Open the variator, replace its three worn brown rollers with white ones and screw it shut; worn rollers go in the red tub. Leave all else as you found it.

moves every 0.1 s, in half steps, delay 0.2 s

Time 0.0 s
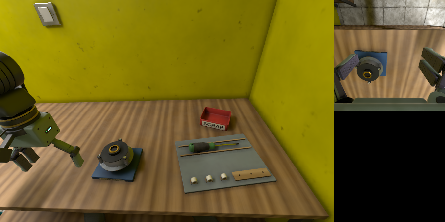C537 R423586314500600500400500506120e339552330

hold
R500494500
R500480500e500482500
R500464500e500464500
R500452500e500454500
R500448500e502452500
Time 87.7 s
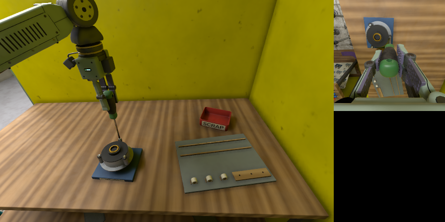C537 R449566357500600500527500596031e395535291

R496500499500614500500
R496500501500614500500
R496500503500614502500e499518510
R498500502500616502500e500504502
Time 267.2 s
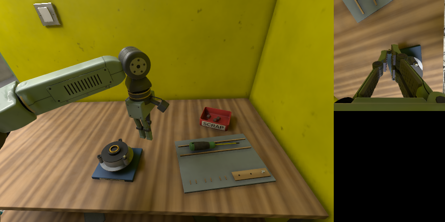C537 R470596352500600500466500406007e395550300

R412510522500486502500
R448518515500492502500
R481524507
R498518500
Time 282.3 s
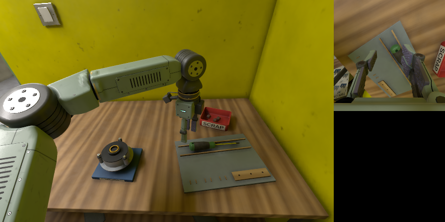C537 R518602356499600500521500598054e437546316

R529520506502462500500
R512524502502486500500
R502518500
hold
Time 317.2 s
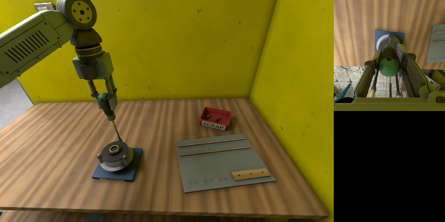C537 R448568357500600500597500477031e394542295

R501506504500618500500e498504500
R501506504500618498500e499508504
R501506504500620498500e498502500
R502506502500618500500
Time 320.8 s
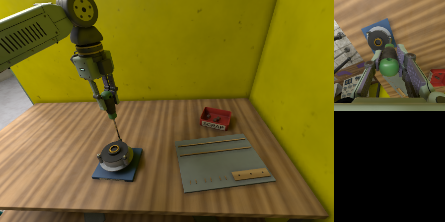C537 R449567357500600500516500599031e395533290

R500512500
R500508500
R500506500500500500500
hold
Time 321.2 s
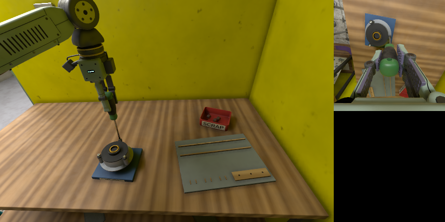C537 R449568357500600500496500600031e395533290

hold
R498506500500548500500
R498506500500598500500
R498506500500618500500e491542521
R498506500500618500500
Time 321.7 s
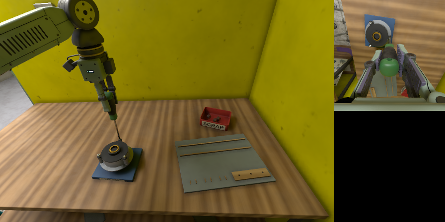C537 R449568357500600500530500595031e395536291

R496506501500618500500
R496506501500618498500e497514505
R498506502500620500500
R498506502500618500500e498504500
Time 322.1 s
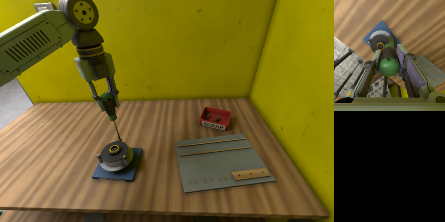C537 R449568357500600500587500549031e394541294

R498506502500618500500e498500498
R498506502500616498500e496506501
R501506504500620500500e498502500
R501506504500620500500
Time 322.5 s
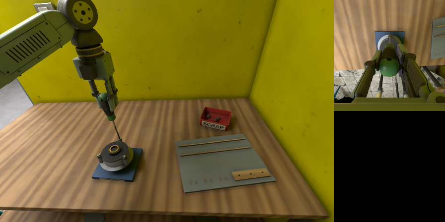C537 R448568357500600500594500466031e394542295

R501506504500618498500e498500498
R501506504500618498500
R502506502500618498500e500500498
R502506502500620500500e500502500
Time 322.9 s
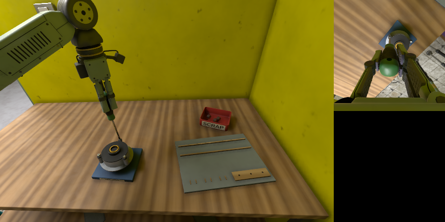C537 R448568358500600500535500406031e394542295

R502506502500618500500e498502500
R502506502498618500500e500502500
R502506502498618498500e501506504
R502506502500618498500e498500498
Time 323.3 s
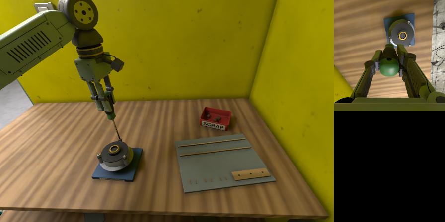C537 R449568358500600500441500419031e394542295

R502506500500618500500
R502504500500610500500e498508502
R502500500498570500500e502492498
R500494500500520498500
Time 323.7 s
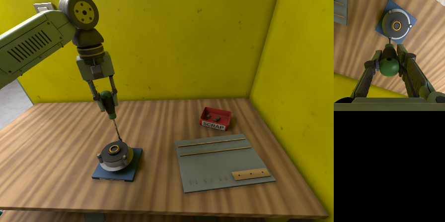C537 R449568358500600500401500489031e395542296

R500492500500458498500e502474486
R498492500500410498500e504472485
R498496500500390500500e502480488
R498498500500384500500
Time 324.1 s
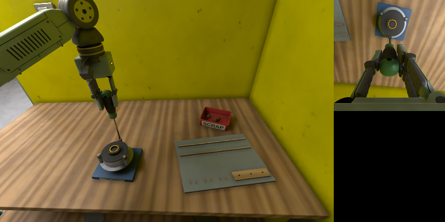C537 R449567358500600500406500467031e395538293

R498500500500382500500
R498498498500384500500e500482488
R496500499500384500500e499490494
R498500498500384500500e498500498
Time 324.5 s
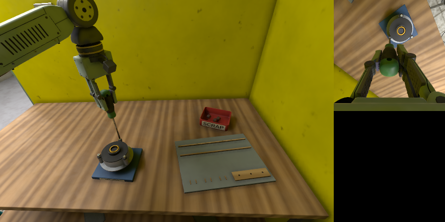C537 R449567358500600500464500407031e396533290

R500500498500386500500e500498498
R502500498500386500500e498504500
R500500498500382500500
R500500498500386500500e498502498
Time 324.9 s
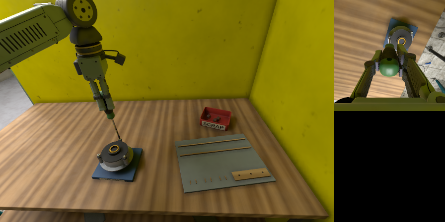C537 R448567358500600500548500412031e395533290

R500498498500386500500e498504500
R502500498500384500500e498506502
R502498498500386500500e500498498
R502500498500384500500e500500500
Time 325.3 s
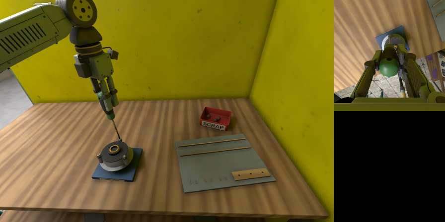C537 R448567358500600500595500469031e395533290

R502500500500386500500e500502500
R502500500500384500500e500502502
R502498500500384500500e502494498
R502500500500386500500e500500502
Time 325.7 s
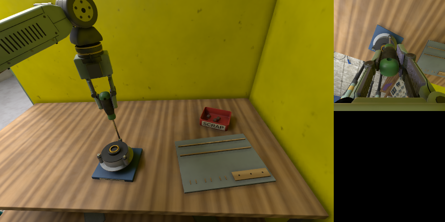C537 R449567357500600500585500552031e395533290

R502502502500384500500e500502502
R502504502500392500500e500502500
R502506502500434500500e498508502
R500510500500476500500e493518507
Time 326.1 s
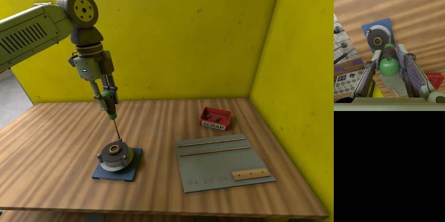C537 R449567358500600500507500600031e395533290

R500508500
R500506500
hold
hold
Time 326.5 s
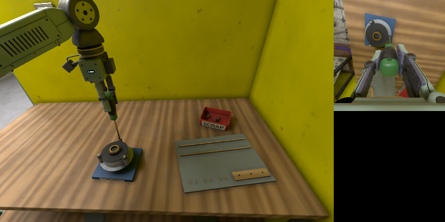C537 R449568358500600500496500600031e395535291

R498506500500546498500
R498506500500592500500
R498506500500610500500
R498506500500612500500
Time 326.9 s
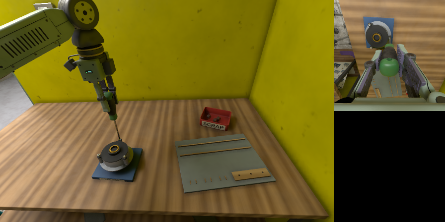C537 R449568357500600500537500593031e394537292

R498506500500612498500
R498506500500608498500e497514505
R498506500500592500500
R498506500500578500500
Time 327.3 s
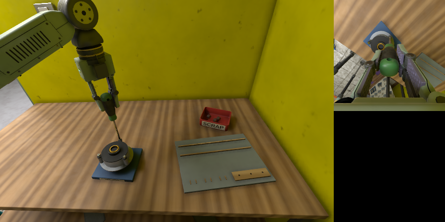C537 R449568357500600500589500547031e394542295

R498506502500570500500e498500498
R498506502500570498500e497488492
R500506502500568498500
R500506502500568500500
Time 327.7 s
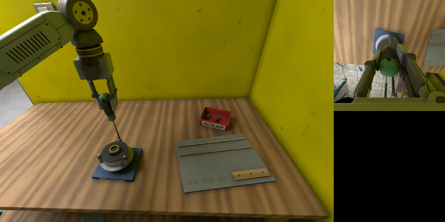C537 R448568357500600500600500495031e394541294

R500506502500568500500e500504502
R500506502500568498500e497494492
R500506502500568498500
R500506502500570498500
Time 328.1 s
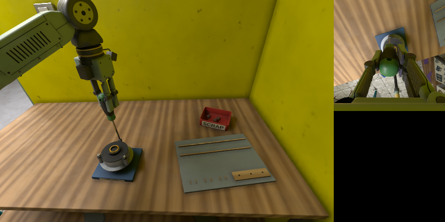C537 R448568358500600500582500443031e394541294

R500506502500570500500e498504502
R500506502500568498500e497494494
R500506502500568498500
R500506502500568500500
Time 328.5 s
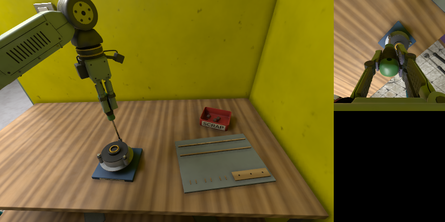C537 R448568358500600500550501413031e394541294

R502506502498568500500e500502500
R500506502500568498500e499492494
R500506502500568498500
R502506502500568500500
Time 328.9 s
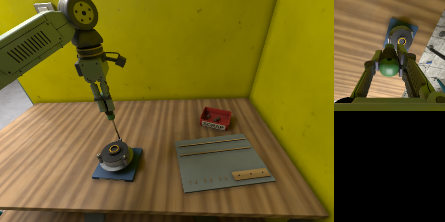C537 R448568358500600501503501400031e394541294

R502506502498570500500e500502502
R502506502500566498500e497492494
R500506500500552498500
R502506502500536500500
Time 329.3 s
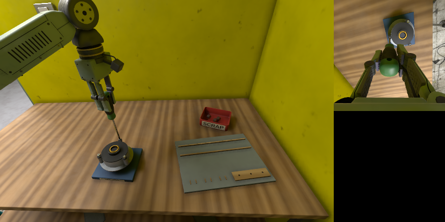C537 R448568358500600500457500410031e394541295

R500500502500500500500
hold
hold
hold
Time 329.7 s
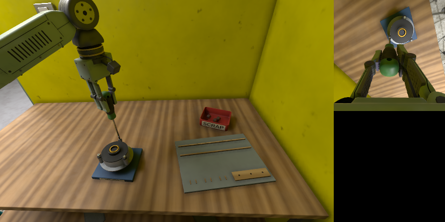C537 R449568358500600500450500413031e394541295

hold
R500496500500500500500
R502492500500492500500
R500484498500454500500
R498478498500414500500
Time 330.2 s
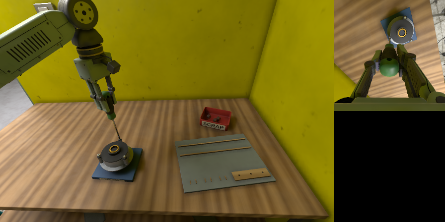C537 R448568359500600500450500413031e395541295

R495484495500396500500
R492494489500390500500
R487500482500388500500
R483500476500390500500e480490472
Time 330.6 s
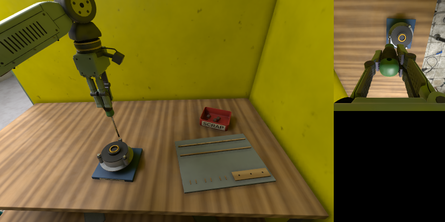C537 R448564357500600500522500402031e395534290

R480500470500390500500e473512481
R477500467500390498500e467522482
R475500465500392500500e467522480
R475500463500392500500e470514476
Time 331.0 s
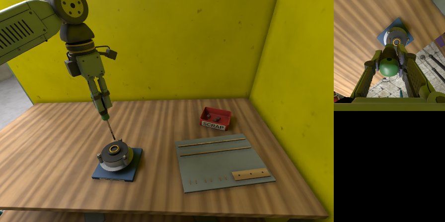C537 R444564351500600501586500450031e390534285

R477500463500392500500e474510475
R477500465498388498500e475512477
R480500470498390498500e480516485
R485500476498392500500e484510484
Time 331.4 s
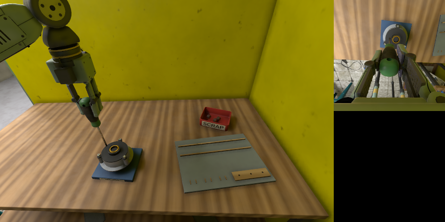C537 R439564344500600501598500519031e383537280

R490498483500392500500e490504487
R492500489500388500500e493500491
R497504496500392500500e497500496
R500508500500398500500e498502500
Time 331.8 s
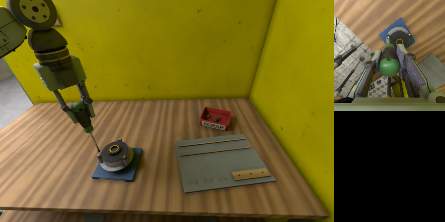C537 R436564339500600501553499585031e380539277

R502512502500434500500e498504500
R500512500
R500510500
R500508500
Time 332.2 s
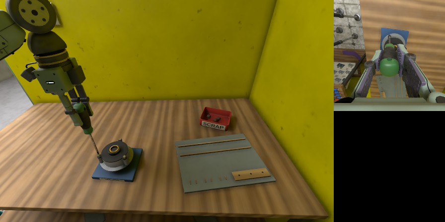C537 R436566339500600500497500600031e380539277

R500510500
hold
hold
R500510502498548500500e499510504
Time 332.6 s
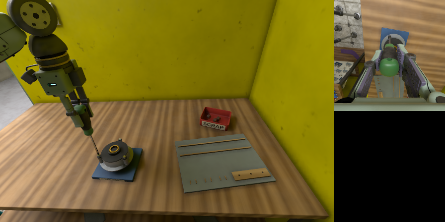C537 R436567339500600501497499600031e380539276

R500510500498596500500e497516506
R498510500498618500500e496510501
R498510500498616498500e495504497
R498510500498618498500e496504499
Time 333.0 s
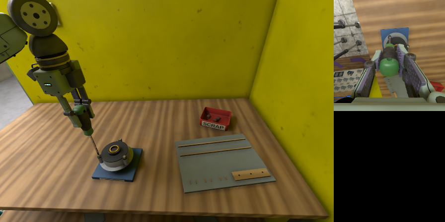C537 R436567339499600501540500592031e380541277

R498510500498618498500e496504499
R498510502498618498500e496508501
R498510502498618498500e498504498
R498510502500618500500e498506500
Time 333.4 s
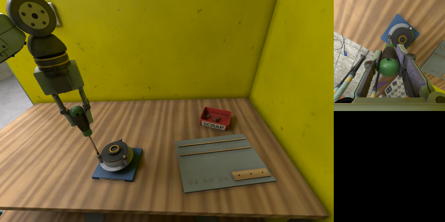C537 R435567339500600500598500518031e379540277

R500510502500618498500e496512503
R501510504498616498500e498506502
R501510504498620498500e498504502
R501510504498620498500e498504502
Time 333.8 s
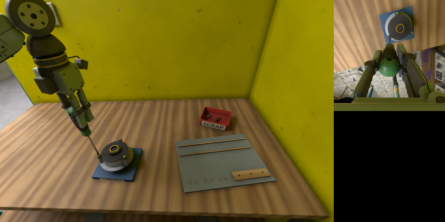C537 R434567339499600501584501447031e379541277

R503510504498620498500e498504500
R503510504498616498500e499512506
R502510502498616498500e498508502
R502510502498620498500e498502498
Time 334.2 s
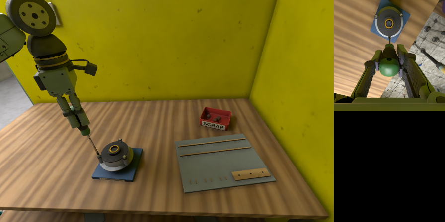C537 R435567340499600501503501400031e380541277

R502510502498620498500e498504502
R504510501498618500500e498504502
R504510499498616500500e499510506
R502510500498616498500e498506500
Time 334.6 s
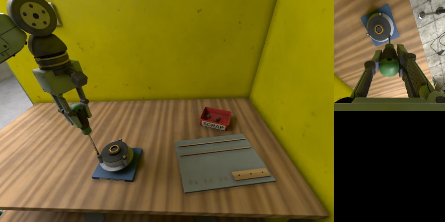C537 R435567340499600501425500434031e380540277

R502508500498612498500e497514506
R502502500498572498500e499514510
R502496500498520500500
R500494500498458498500
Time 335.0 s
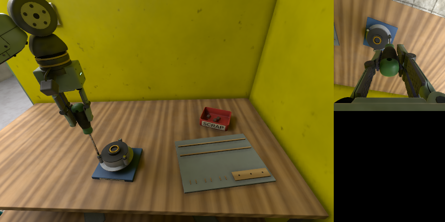C537 R435567340500600501400500496031e380542279

R498494500500410498500e502476486
R498498500500390500500e501486490
R498500500500386500500e499496496
R498500500500386500500e498504500
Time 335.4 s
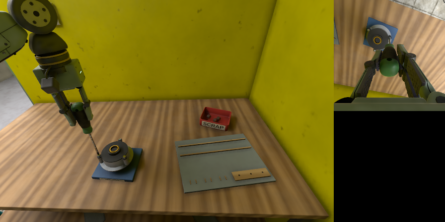C537 R435566340500600500415500447031e380539277

R498500500500382500500e498502500
R498500498500384500500e498502498
R498500498500386500500e498502498
R498500498500384500500e498502498
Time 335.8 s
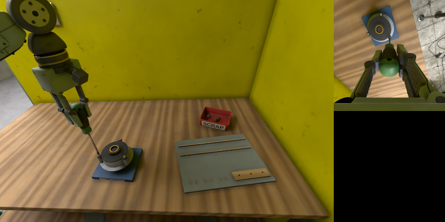C537 R435566340500600500483500401031e380539277

R500500498500386500500e500498498
R500500498500384500500e500498498
R500498498500386500500e500502500
R502498498500386500500e500502500
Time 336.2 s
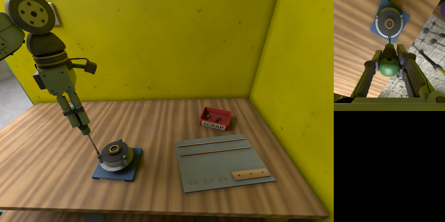C537 R435566340500600500557500417031e380539276

R502500498500382500500e500500500
R502500498500384500500e500500502
R502500498500382500500e500500502
R502500500500384500500e502498500
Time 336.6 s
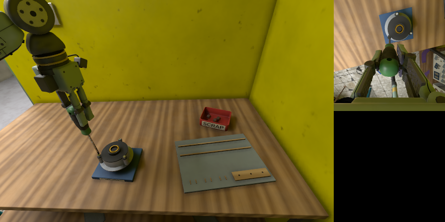C537 R435566339500600500599500489031e380539276

R502500500500384500500e502500502
R502500500500384500500e501502504
R502500500500384500500e500500502
R502502502500382500500e502496500
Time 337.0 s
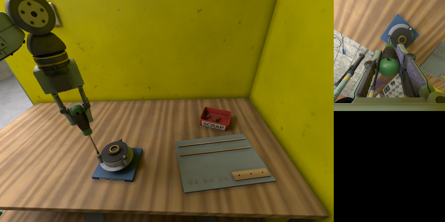C537 R435566339500600500565500576031e380539276

R502502502500392500500e502496498
R500506502500434500500
R500512500500476500500
hold
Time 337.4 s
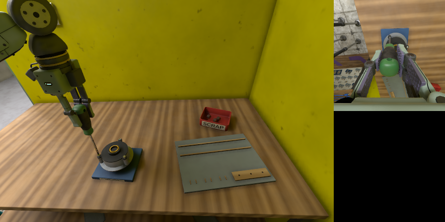C537 R436567339500600500498500600031e380538276

hold
hold
R500508500498550500500
R498508500498598500500e495522511
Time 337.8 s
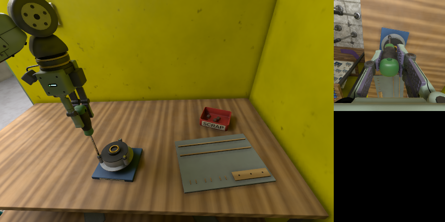C537 R436567339500600501496499600031e380538276

R498508500498614498500e494512503
R498508500500618498500e494508499
R498508500500618500500e495502495
R498508500500620500500e498506498
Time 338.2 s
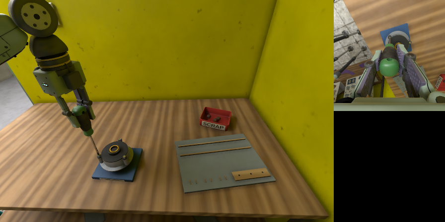C537 R435567339500600500567500574031e379541277

R498508500500616498500e496508501
R498508502498620498500e497500496
R498508502498618500500e498504500
R500508502500616500500e498506500
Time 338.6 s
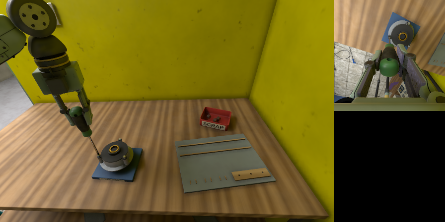C537 R435567339500600500600500496031e379540277

R498508502498620498500e498506502
R499508504498620498500e499508504
R501508504498618498500e498502500
R503508504498620500500e498504502
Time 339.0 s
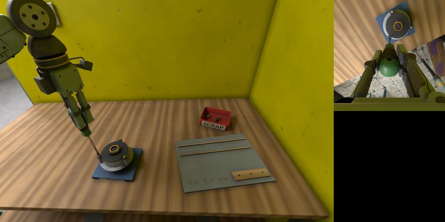C537 R434567339500600500571501429031e379541277

R502508502500620498500e498506502
R502508502498618498500e498506500
R502508502498618498500e498506502
R502508502498618498500e500502500
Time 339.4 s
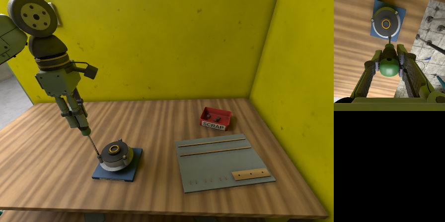C537 R435567340499600501491501400031e380541277

R502508502498618498500e498504500
R502508500498616498500e499508504
R504508499498618500500e498504502
R504506499498612500500e499508504
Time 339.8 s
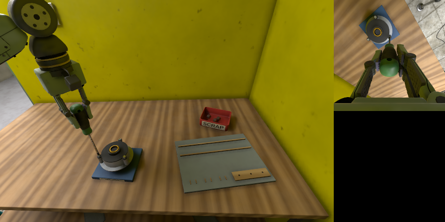C537 R435567340500600501419500442031e380541277

R502500500498570498500
R500494500498518498500
R500492500500458498500
R500494500500410500500e503482490
